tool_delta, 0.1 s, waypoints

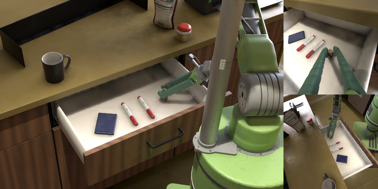R 140 1362 1524, -66 71 25, 36 0 93, 25. Camera 1416, 2 67 74, 100 -2 0

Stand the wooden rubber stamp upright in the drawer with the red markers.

R501500499500500500531
